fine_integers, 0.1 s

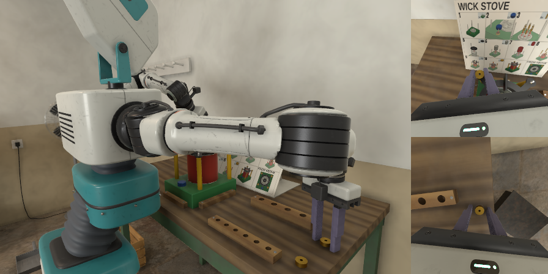R 405 -454 15, 0 0 -100, -26 -97 0, 42. L 469 103 203, 61 16 -78, 26 -97 0, 26. Base. Camera -178 -694 398, 62 76 -18, 77 -64 -3
40526,-45430,1461,31119,-4115,-24,4248,46891,10349,20317,-28593,-3767,-10101,2585,0,0,0

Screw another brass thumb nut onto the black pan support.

40528,-45434,1477,31128,-4116,-29,249,46905,10351,20057,-28587,-3771,-10093,4085,-8,-2,-1
